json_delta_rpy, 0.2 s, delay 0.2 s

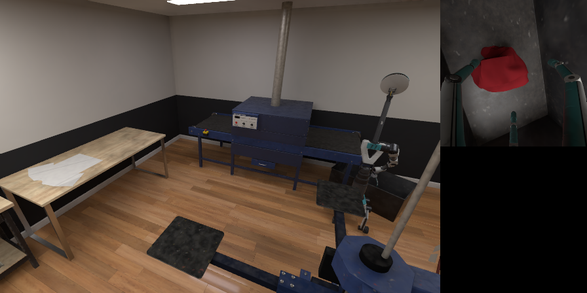R 618 -273 317, 32 -4 -95, 35 -92 16, 175, tips 0 -94 200, 81 47 200, -82 48 200. Base. Camera -2844 672 2251, 81 39 -44, 44 -90 0

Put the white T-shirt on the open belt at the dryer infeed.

{"arm": {"position": {"x": -0.8, "y": -0.3, "z": 37.6}}}
